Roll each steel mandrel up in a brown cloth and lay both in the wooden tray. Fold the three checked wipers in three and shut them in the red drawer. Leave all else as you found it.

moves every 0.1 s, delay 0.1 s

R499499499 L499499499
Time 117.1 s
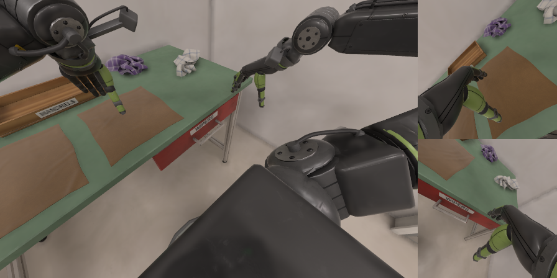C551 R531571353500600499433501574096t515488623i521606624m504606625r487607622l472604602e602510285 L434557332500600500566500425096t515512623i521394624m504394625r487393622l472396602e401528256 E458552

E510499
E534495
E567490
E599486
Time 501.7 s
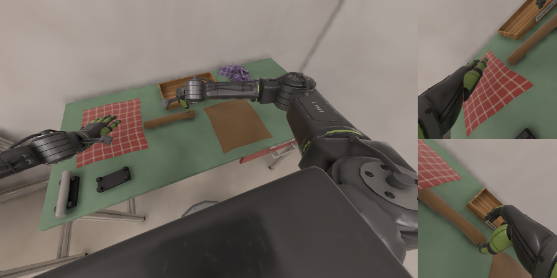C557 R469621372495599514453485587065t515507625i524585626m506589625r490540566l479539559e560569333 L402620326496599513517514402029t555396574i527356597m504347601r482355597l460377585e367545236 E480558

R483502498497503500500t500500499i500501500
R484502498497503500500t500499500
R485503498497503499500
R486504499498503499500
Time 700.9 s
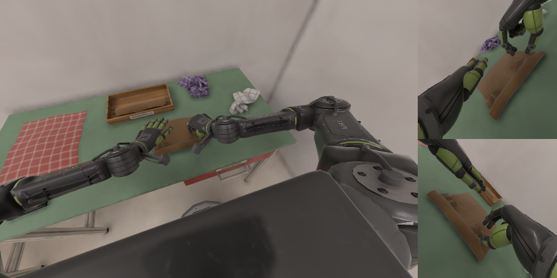C557 R483627337483597519434474571024t518529625i524569626m507566626r490540566l479539560e584578320 L449627326502597526489526404029t556397574i527357597m504347602r483357599l460378586e377578253 E482558

Rt519555458i501549473m498566476r493595530l483565535
Rt494546463i500525481m498539478r495587498l481579506
Rt491524479i500511490l488557484
Rt492509493i500505495m499508492
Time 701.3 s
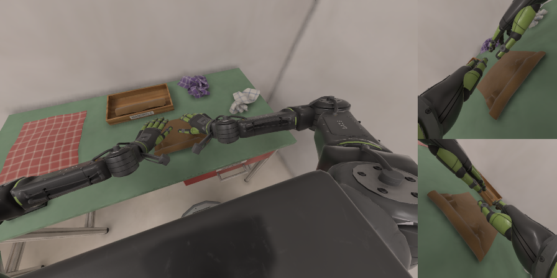C557 R483627337483597519434474571033t567594581i527639602m505645610r483626613l462599602e584578320 L449627326502597526489526404029t555396575i527357597m504347602r483356598l460378585e377578253 E482558

Rt494503500r500508492l500507494
R502503496502499501500 L501502496502501500500
R505509490504498504500r500505495 L503507490505502500500
R507515486505497506500 L504513485508503499500
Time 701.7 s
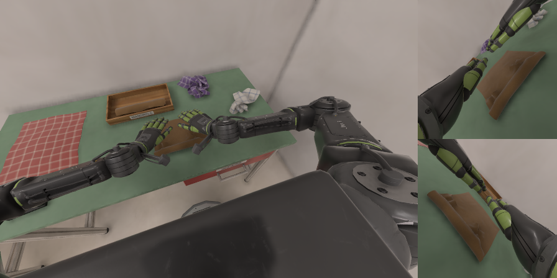C557 R483627337483597520434474570030t558603574i527644597m504653603r483641601l460623585e585579320 L449627326502596526489526404029t555396575i527357597m504347602r483356598l460378585e377578253 E482558

R507518484506496507500t501500500 L504517483510504498500
R507521485507495507500 L504521483510505498500
R507524487508496508500t499500500e514516479 L503523486510505498500e501514477
R505525489506497506500t497501500 L503524489508504499500e503513482
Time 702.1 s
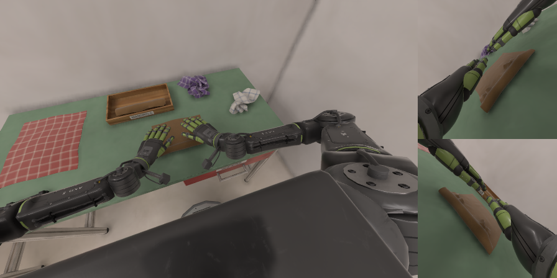C557 R486635331472592527433461563030t557604574i527644597m504653602r483645597l460623585e591585312 L451634320506592539484540410029t555396575i527357597m504347602r483356598l460378585e376585243 E482558

R503525492503498503500t496501500 L502524491e505513489
R502523495t499500500 L502523494e505511494
R502520496 L501520496e506510497
R501514497 L501514497501500500500e504507498
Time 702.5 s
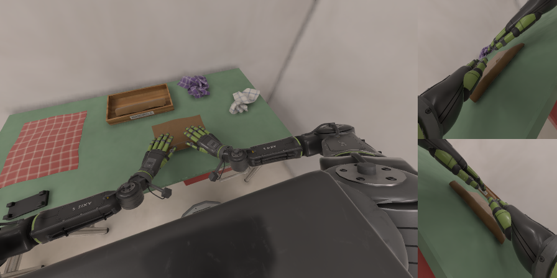C557 R487646328465588531434453559029t554604574i527644597m504653602r483645597l460623585e593591306 L452645316509589545482546413029t555396575i527357597m504347602r483356598l460378585e378591238 E482558

R500506498 L501506498
hold
hold
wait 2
R500499500 L500499500
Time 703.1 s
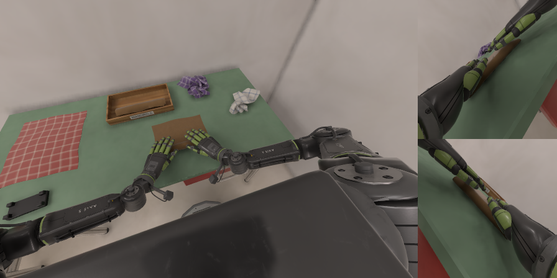C557 R487650327465588531434453559030t555604574i527644597m504653602r483645597l460623585e593593305 L452649316509588546482547414029t555396575i527357597m504347602r483356598l460378585e379593237 E482558

L499499501
R500499500
hold
hold
hold
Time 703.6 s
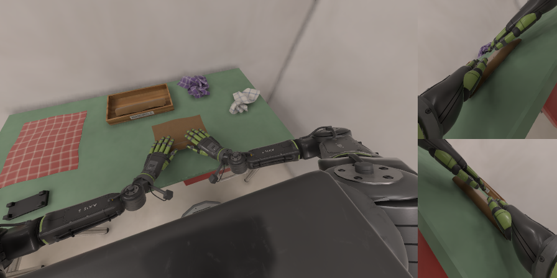C557 R487650328465588531434453559030t555604574i527644597m504653602r483645597l460623585e593593305 L452649316509588546482547414029t555396575i527357597m504347602r483356598l460378585e379592237 E482558

R502499494 L502499494
R504499489 L504499489
R505499487 L505499487
R504499487 L504500487
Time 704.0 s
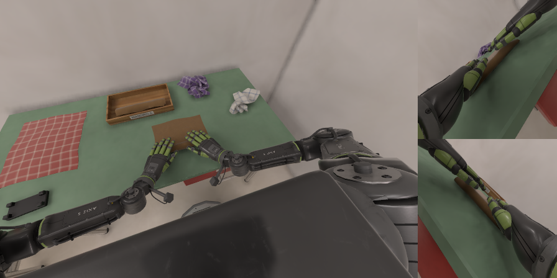C557 R488649325465588531434453559030t555604574i527644597m504653602r483645597l460623585e594593304 L453649313509588546482547414029t555396575i527357597m504347602r483356598l460378585e379593236 E482558

R504500489 L503501489
R503502491 L503501491
R502505494 L502503494
R501506496 L502506495
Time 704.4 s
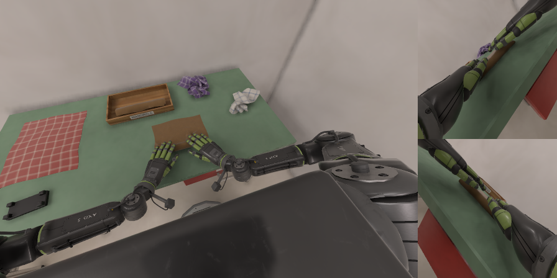C557 R490650321465588531434453559030t555604574i527644597m504653602r483645597l460623585e595594302 L454649309509588546482547414029t555396575i527357597m504347602r483356598l460378585e379594234 E482558

R500504498 L501505497
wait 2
L501499499
hold
R501500499 L501500499
R501502499 L500502499
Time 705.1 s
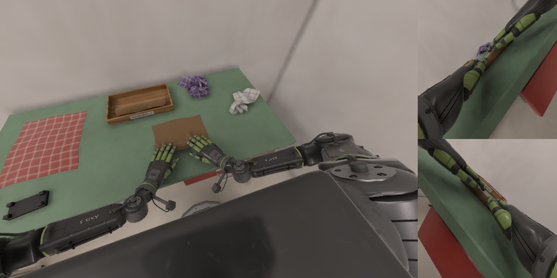C557 R490652320465588531434453559030t555604574i527644597m504653602r483645597l460623585e595595301 L454651309509588546482547414029t555396575i527357597m504347602r483356598l460378585e380595233 E482558

R501503499 L500503499
R500503499 L500503499
R500503499 L500502499
R500503499 L500502499
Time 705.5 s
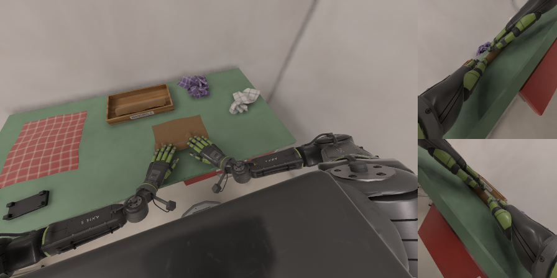C557 R490653320465588531434453559030t555604574i527644597m504653602r483645597l460623585e595596301 L454653309509588546482547414029t555396575i527357597m504347602r483356598l460378585e380596233 E482558

hold
hold
Ri500499501 Lm501501501
hold
Lm501501502
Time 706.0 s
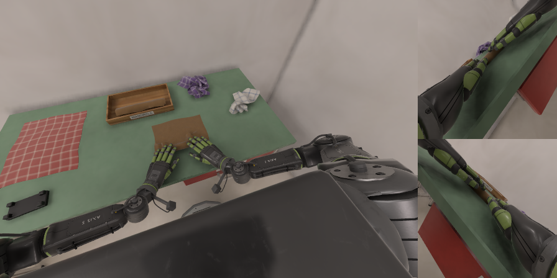C557 R490654320465588532434453559030t555604574i527644596m504654601r483645597l460623585e594597301 L454653309509588546482547414030t555396575i527357597m504346601r483356598l460378585e380596233 E482558

Ri500499501m501499501
Lm500502502
L500500499
Ri500498501
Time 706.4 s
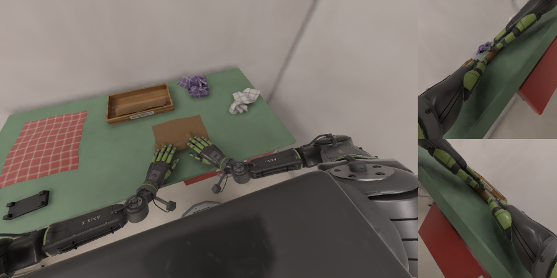C557 R490654320465588532434453559030t555604574i527644596m504654601r483645597l460623585e595597301 L454653309509588546482547414030t555396575i527357597m504346601r483356598l460378585e380596233 E482558

hold
Ri500499502
Ri500499502 Lm500502503
R500500501m500499502 L500501500m500503503
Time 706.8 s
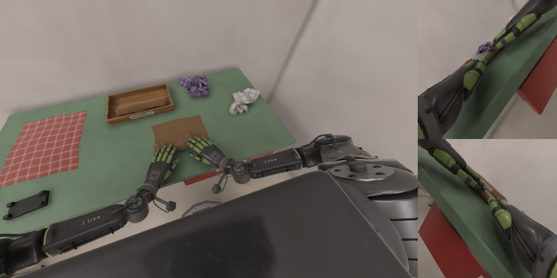C557 R490654320465588532434453559030t555604574i527643596m505654601r483645597l460623585e595597301 L454654309509588546482547414030t555396575i527357597m504346601r483356598l460378585e380596233 E482558

R499501503i499498502 L499502503
R499501503 L499502503
R499501502 Lm500503504
Rm500498502 L500501500
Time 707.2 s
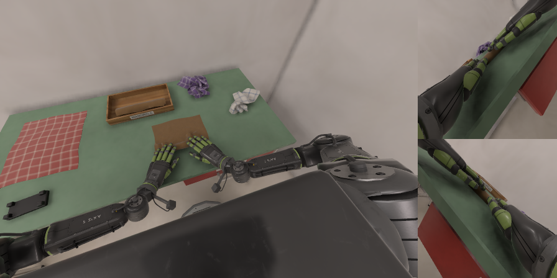C557 R490654321465588532434453559031t555604574i527644596m505654601r483645597l460623585e594597301 L454654310509588547482547414030t555396575i527356596m504346601r483355597l460378585e380596233 E482558

Lm501504504
Rm500498501 Li500501502m501504505
R500501501i499497504 L499501501
R498501505 L498501505
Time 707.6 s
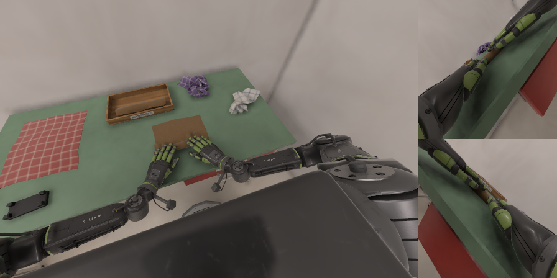C557 R489654322465588532434452559030t555604574i527644596m504653602r483645597l460623585e594597301 L454654310509588547482548414030t555396575i527356596m504346601r483355597l460378585e381596233 E482558

R497501508 L497502508m501504505e499497508
R497501510i499496505 L497502510m501504504
R497501510i500495506m500501500 L497502510i500503503
R497501509i500496505e495497508 L496503509498500500500i500503504
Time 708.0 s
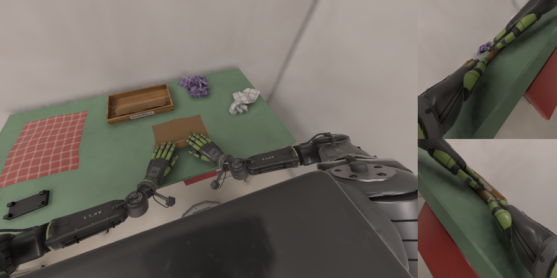C557 R488655324465588532434452559030t555604574i526645595m504652602r483645597l460623585e593596302 L453654313509588547482548414030t555396575i527355595m504346602r483355597l460378585e380595235 E482558

R498501507i500494506 L497503507i500504505m501502502
Li500505506m501502501
Ri500495505 Li500504505m500501501
Ri500494506 Li499506506
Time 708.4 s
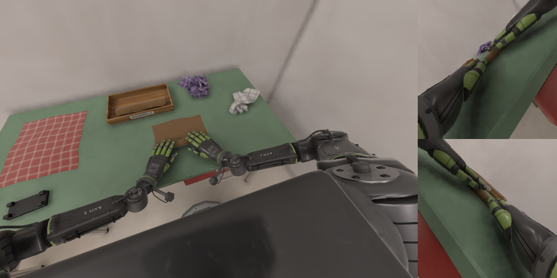C557 R487655328465588532434452559030t555604574i526645595m504653602r483645597l460623585e592596304 L452654316510588547482548414030t555396575i527354594m505348604r483356597l460378585e381595236 E482558

Ri500494507 Li499506507m500499499
R500501501 L499502502m500499499
R499502505i500494507 L498503505i499507508
R497502508i500493507 L497503508m499499499
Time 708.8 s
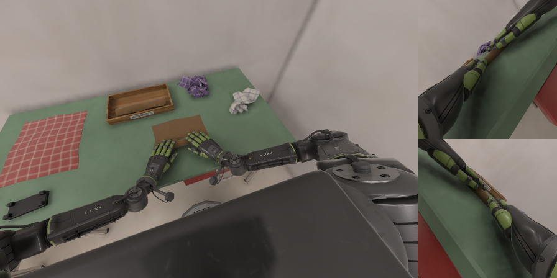C557 R487654328465588532434452559030t555604574i527645595m504653602r483645597l460623585e592596304 L452654317510588547482548414030t555396575i527354594m505348603r483356597l460378585e380595237 E482558

R497503509i500493507 L496503509
R497503509 L496504510i499508509
R497503509i500493507 L496504510i499508509
R498502507i500494506 L497504507i499509509
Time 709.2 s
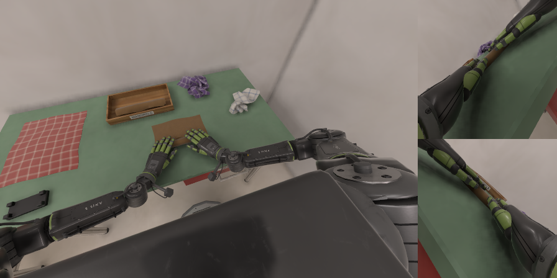C557 R486655332465588532435452559029t555604574i527643597m504653602r483645597l460623585e590596305 L451654320510588547482548414030t555396575i527355595m504347602r483356597l460378585e381595238 E482558

Ri500493507 Li500509509
Ri500496505 Li500508509
Li500508509
hold
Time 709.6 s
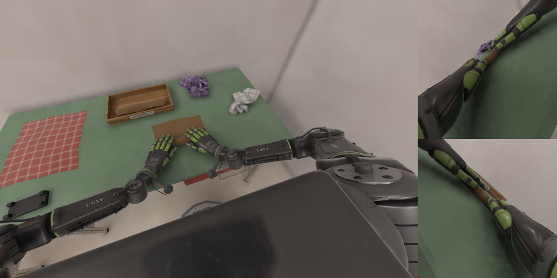C557 R485655334465588532434452559029t555604574i527642598m504653602r483645597l460623585e590595306 L450654323510588547482548414029t555396575i527356596m504347602r483356597l460378585e381595239 E482558

R500502501 L498504500
R499503505i499496505 L497505504
R498503508i499496505 L496505507
R497503509 L496505508
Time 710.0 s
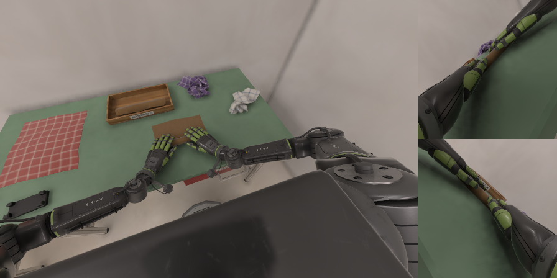C557 R485655335465588532434452559030t555604574i527643597m504653602r483645597l460623585e589595307 L450654324510588547482548414029t555396575i527356596m504347602r483356597l460378585e381595240 E482558

R497503509i499496504 L496505509i499508508
R497503509i499495505 L496504509e501497509
R498503507i500496504 L497504506e501497508
R499502504 L498504503i499506506e501498505
